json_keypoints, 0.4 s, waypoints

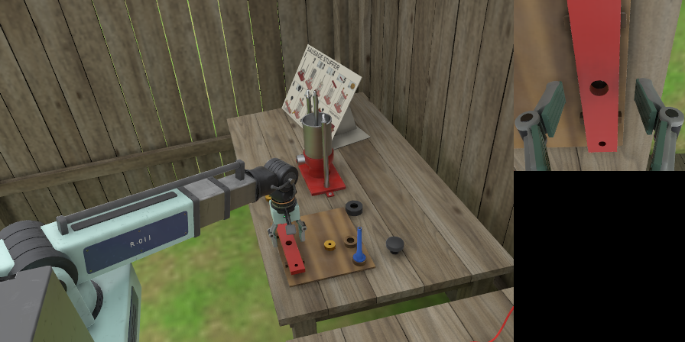R 333 -502 45, 0 0 -100, 1 100 0, 67. Base. Camera -570 -367 936, 82 -7 -57, -17 -98 -13
{"arm": {"points": [333.7, -501.8, 165.0, 333.0, -545.3, 45.1, 333.7, -458.8, 44.8]}, "base": [0.0, 0.0, 0.000]}

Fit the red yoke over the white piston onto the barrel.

{"arm": {"points": [337.0, -503.0, 143.3, 337.1, -546.0, 23.2, 337.8, -459.5, 23.4]}}
